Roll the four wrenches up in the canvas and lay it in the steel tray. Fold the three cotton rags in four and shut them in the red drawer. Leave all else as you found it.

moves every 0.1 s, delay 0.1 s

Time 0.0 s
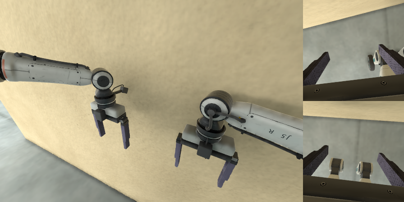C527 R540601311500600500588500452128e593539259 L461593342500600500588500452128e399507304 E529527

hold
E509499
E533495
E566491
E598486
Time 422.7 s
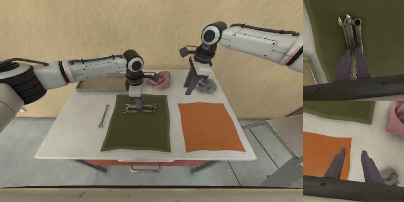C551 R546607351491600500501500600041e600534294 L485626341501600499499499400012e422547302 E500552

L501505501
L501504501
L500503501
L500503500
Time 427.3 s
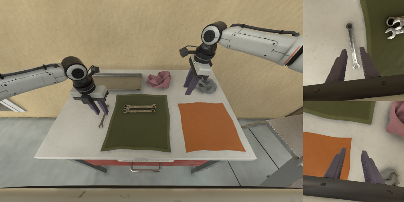C551 R546607351491600500501500600041e600534294 L439625330501600500600499494033e384546280 E500552

hold
L500502500
L500505500
L500508500500499500500
L500509500500499500497
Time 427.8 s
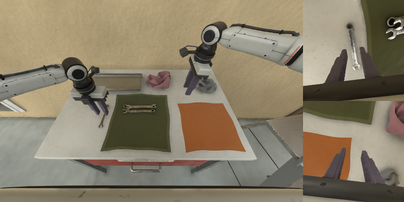C551 R546607351491600500501500600041e599534294 L439626330501600500600499494033e384547280 E500552

L500510499500499500500
L500510500
L500508500
L500506500
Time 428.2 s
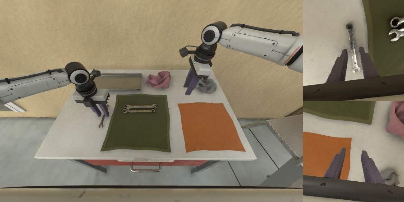C551 R546607351491600500501500600041e599534294 L439631330501600500600499495030e385549280 E500552

hold
L500501500
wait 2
L500500500500499500492
Le500496501
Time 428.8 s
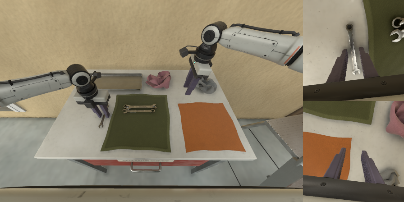C551 R546607351491600500501500600041e599534294 L439632330501600500600499495030e385549280 E500552

hold
hold
hold
L500500500500500500492
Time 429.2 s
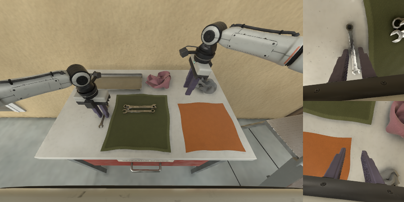C551 R546607351491600500501500600041e599534294 L439632330501600500600499496022e385548280 E500552

hold
L500500500500500500494
hold
L500500500500500500496
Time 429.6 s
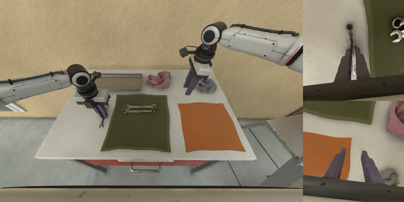C551 R546607351491600500501500600041e599534294 L439632330501600500600499496010e385548280 E500552

hold
L500500500500500500496
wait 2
L501491500500502500500
L502482500500505500500
L503475501500506500500
L504474501500508500500
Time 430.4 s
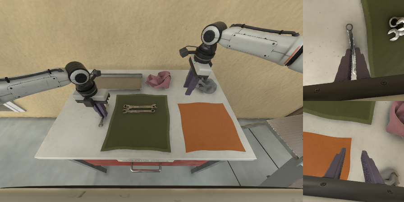C551 R546607351491600500501500600041e600534294 L439628330501600500600499493010e384547280 E500552

L506480501500512500500
L508489501500515500500
L511493502500516500500
L513494502500516501500
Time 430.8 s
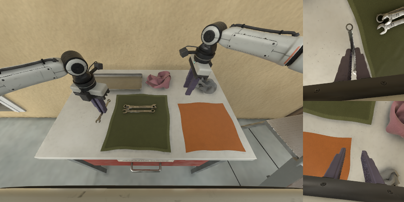C551 R546607351491600500501500600041e599534294 L442619331501600500596499473010e386544282 E500552

L515495502500517500500
L516495503500517500500
L518496503500516500500
L519497503500516500500e512496511
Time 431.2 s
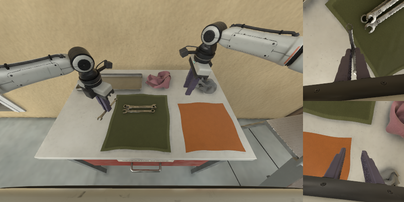C551 R546607351491600500501500600041e600534294 L449617332500600500586500449010e390543287 E500552

L519497503500516500500
L519497503500517500500
L519499503500517500500
L519499503501516500500
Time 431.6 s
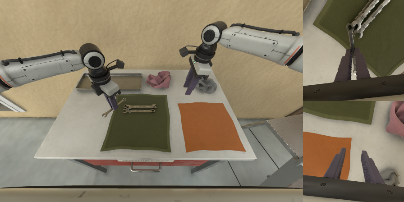C551 R546607351491600500501500600041e599534294 L457616333500600499573500432010e395542290 E500552

L518500503501516500500
L518500503500517500500
L518502503500517499500
L518503503500516499500
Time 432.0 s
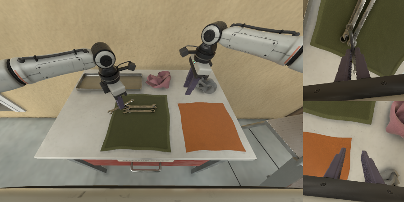C551 R546607351491600500501500600041e599534294 L466616334500600500550500414010e403543295 E500552

L518505502500516500500
L519506502500517500500
L520508502501517500500
L519509502501516500500e517502507
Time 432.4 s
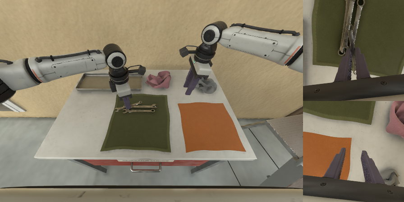C551 R546607351491600500501500600041e599534294 L474618335500600500527499404010e410544298 E500552

L518509502500515500500e518502507
L517508503500514500500e517502506
L513507501500511500500
L510505501501508499500
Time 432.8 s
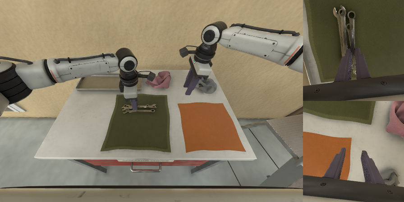C551 R546607351491600500501500600041e599534294 L482622336500600499505499400010e417545301 E500552

L505503501500505499500
hold
L500499500500500500500
hold
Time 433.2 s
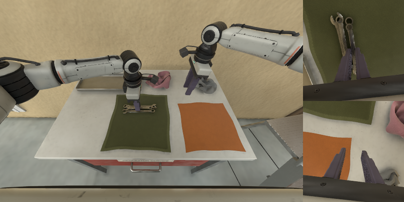C551 R546607351491600500501500600041e599534294 L483623336500600499499499400010e418546301 E500552

L500500500
L500501500
L500503500
L500504500
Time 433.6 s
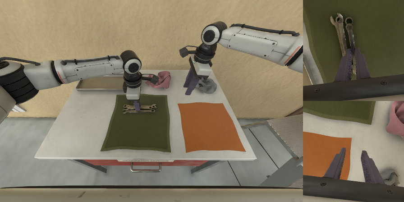C551 R546607351491600500501500600041e599534294 L483623336500600500499500400010e418546301 E500552

L501505500
L501506500
L501506500
L500506500
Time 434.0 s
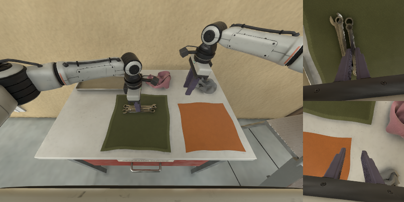C551 R546607351491600500501500600041e599534294 L484626336500600500499500400010e418547301 E500552

L500506500
L501504500
L501503500
hold
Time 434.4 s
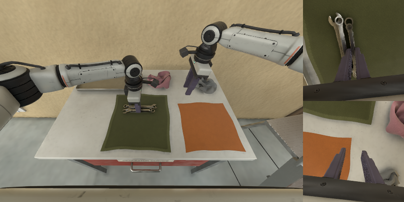C551 R546607351491600500501500600041e600534294 L484628336500600500499500400010e419548301 E500552

hold
hold
L500501500500500500510
L500501500500500500507
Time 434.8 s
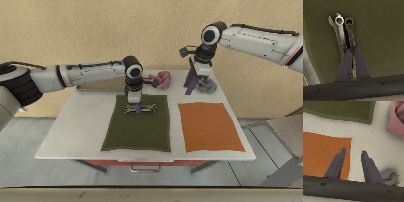C551 R546607351491600500501500600041e599534294 L484628336500600500499500400010e419548301 E500552

hold
hold
hold
hold
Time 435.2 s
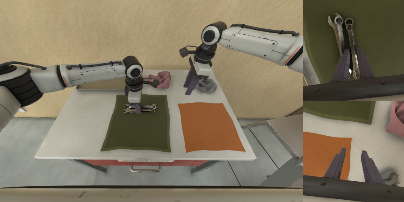C551 R546607351491600500501500600041e599534294 L484628336500600500499500400017e419549301 E500552

hold
hold
hold
L500493500
L499485500
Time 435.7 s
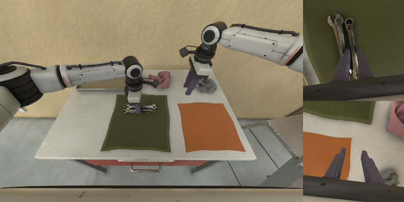C551 R546607351491600500501500600041e599534294 L484628336500600500499500400017e419548301 E500552

L499479500
L498478499500500500506
L494479501
L490482503499500500511
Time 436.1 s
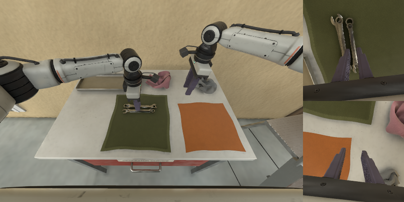C551 R546607351491600500501500600041e599534294 L483619336500600500499500400017e416544301 E500552

L485485505
L479486508500500500505e486490496
L472489511e482489494
L468491512500500500505
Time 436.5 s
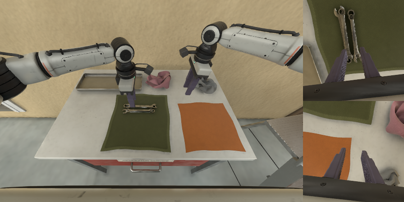C551 R546607351491600500501500600041e599534294 L475613339500600500499500400033e410540299 E500552

L465493514
L465494514
L470497512
L477499509
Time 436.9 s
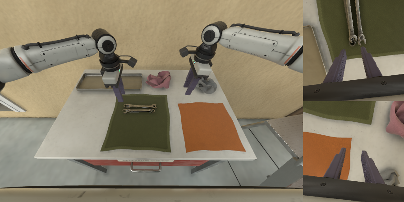C551 R546607351491600500501500600041e600534294 L462610344501600500499500400038e404539296 E500552

L488500505
L496500502
hold
hold
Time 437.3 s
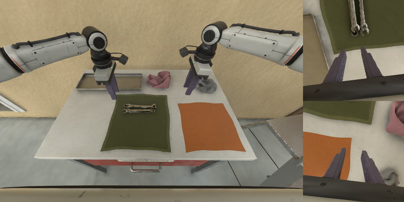C551 R546607351491600500501500600041e600534294 L456609347500600500499500400038e402539295 E500552

R491500501 L501500503
R481501503500500499497 L502500507
R473502505500500498500e477499512 L502502512
R467503507500500498500e471499513 L503503515
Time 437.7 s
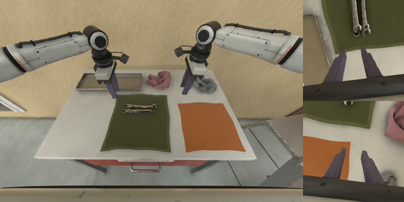C551 R539607352493600500501500600039e593534297 L457610350500600500499500400038e404539296 E500552

R464505508500500498500e466500513 L503504515
R465507507500500498500e465501511 L503506515500500500497
R468508507501500498500 L503508514
R472510507501500498497 L503509512
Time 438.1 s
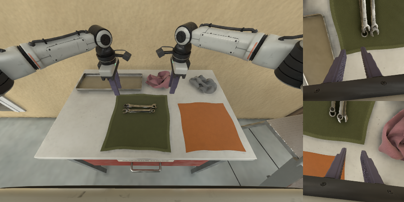C551 R524610356496600500500500600038e578534302 L458612356500600499499499400036e410540299 E500552

R477512507500500497500 L502510511
R481513507 L501511510
R486516506501500498500 L501513508
R490519505 L500516506
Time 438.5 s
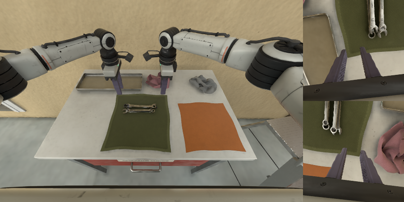C551 R515616359500600500501500600035e566538304 L459617360500600499499499400035e414542300 E500552

R492523505 L500521504
R494527505 L500524504
R497524504 L500522502
R499518503 L500517501
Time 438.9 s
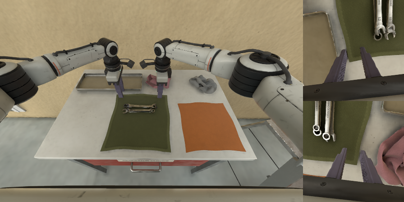C551 R512626361500600500501500600035e559544303 L459626362500600499499499400035e417547300 E500552

R500510501 L500509501
hold
L500500500
hold
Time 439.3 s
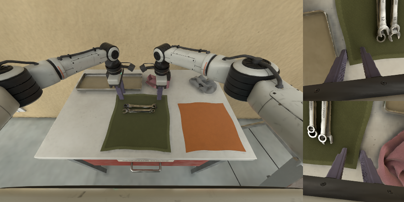C551 R512629361500600500500500600035e558546303 L459629362500600499499499400035e418549301 E500552

hold
R500501501
L500501500
R500503500 L500503500
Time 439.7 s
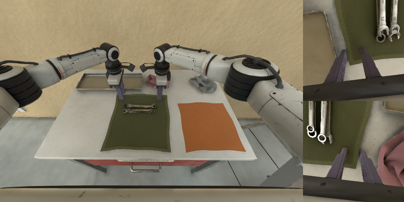C551 R512629361500600500500500600035e558546303 L459629362500600500499500400035e418549300 E500552

R500504499 L500504500e501497501
R500505499 L500505500e501499500
R500504500 L500503501
R500503500 L500503500
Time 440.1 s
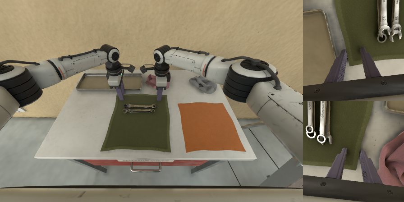C551 R512631361500600500500500600035e558547303 L459631362500600499499499400035e418549301 E500552

R500503500 L501503500500500500497
hold
R500503500 L500502500500500500490
L500502500500500500490
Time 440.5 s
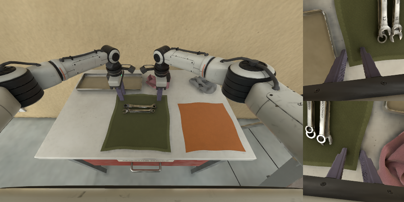C551 R512631361500600500501500600035e557547303 L459631362500600500499500400035e419549301 E500552

L500502500500500500490
L500502500500500500509
hold
hold
hold
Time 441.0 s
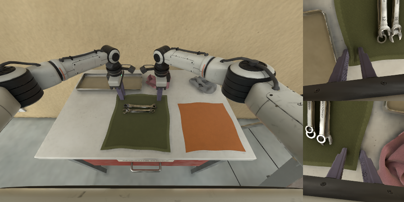C551 R512631361500600500501500600035e557547303 L459631362500600500499500400025e418549301 E500552

hold
hold
R500503499500500500495 L500502499500500500496
R500503499500500500492 L500502498500500500492
R500503498500500500492
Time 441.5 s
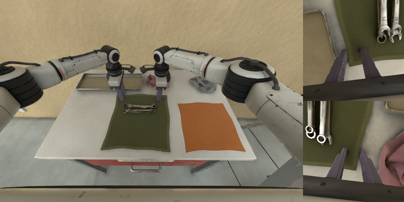C551 R512631361500600500501500600034e557547303 L459631362500600500499500400034e418549301 E500552

R500503497 L500502498
R501503498500500500497 L500502497
R501503498500500500493 L499502498500500500493
R501503498 L499503498
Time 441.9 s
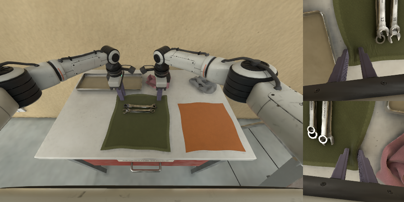C551 R512631360500600500501500600019e559547303 L459631361500600500499500400019e417549300 E500552

R501503499500500500497 L499503498500499500497
R500503498 L499502497
R501503498500500500496 L499503497499500501496
R501503498 L499503497
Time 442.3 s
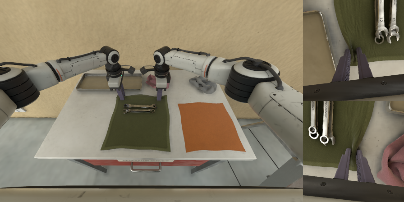C551 R512631359499600500500500600012e560547303 L459631360500600500500500400013e416549300 E500552

R501503498500500500497 L500503497499500500497
L500503497
R501503498500500499497 L500503497500500500497
R501503497 L499503497
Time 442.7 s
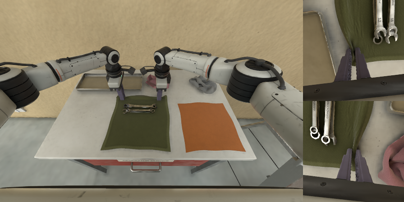C551 R512631359499600500501500600009e561547303 L459631360500600500499500400007e416549300 E500552

L499503497
R501503498
hold
hold
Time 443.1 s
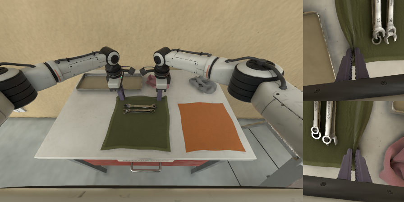C551 R512631358500600501500499600009e561547303 L459631359500600501499501400007e415549300 E500552

R500503499499500500497 L499503499499500500497
hold
hold
hold
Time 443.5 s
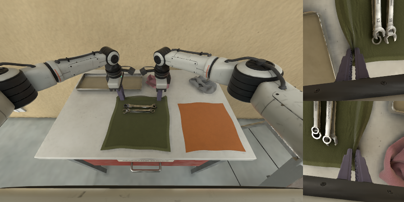C551 R512631358500600500501500600009e561547303 L459631359501600500499500400007e415549300 E500552

hold
R500503499500500500500
hold
R500503500500500500497 L499503499500500501497
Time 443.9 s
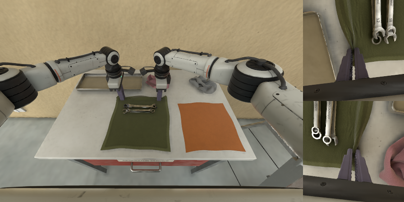C551 R512631358500600500501500600008e561547303 L459631359500600500499500400006e415549300 E500552

hold
R500503500500500500497 L499503499499500500500
hold
hold
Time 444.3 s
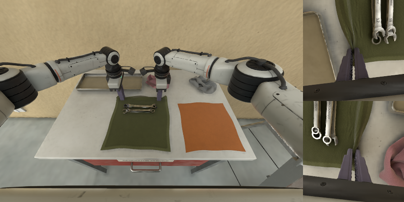C551 R512631358500600500501500600008e561547303 L459631359500600500499500400006e415549300 E500552

R501500499 L499500498500500500500
R500498499501500500500e506494500 L499498498501500500500
R500494499503500500500 L499494498502500500500
R500491499503500500500 L500490497503500500500
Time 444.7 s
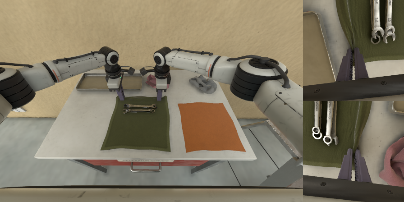C551 R512630357500600502501498600007e564545303 L459630358500600502499502400006e413548299 E500552

R501489498503500500500 L500489496504500501500
R500489496504500500500 L500490496504500501500
R500490495505500500500 L499490495504500500500
R500490495505500500500 L499490494505500500500
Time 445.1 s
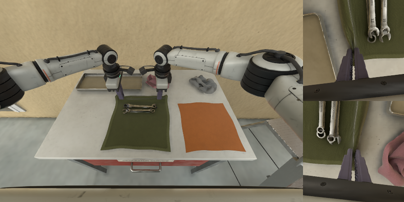C551 R512625356500600509501491600007e569541303 L459625356500600508499508400006e408546297 E500552

R500491494505500500497 L500491493506500500500
R501491492506500500500 L500492492506500500500e486492494
R500493491506500500500 L500493491506500500500
R500495490506500500500 L500494490506500500500
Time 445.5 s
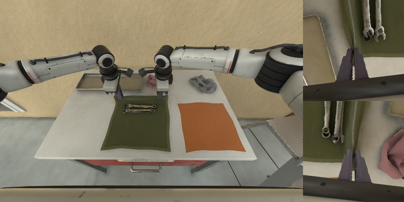C551 R513622353500599517500483599007e574539303 L459622353500599516499516401006e403544295 E500552

R500496491506500499500e510491498 L499497490506500500500
R500498490507500499500e509491498 L500498491507500500500
R500499490507500500500 L500499490508500500500
R500499489507500500500 L500499490508500500500
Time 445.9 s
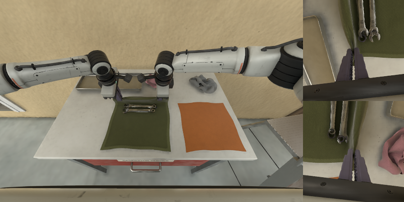C551 R512620348500596528500472596006e579534302 L459620348500596528499528404006e396543291 E500552

R500499489507500500500 L500500489507500500500
R500499489507500500500 L500500489507500500500
R500500490506500500500 L499500489507500500500
R500501490506500500500 L500501490506500500500
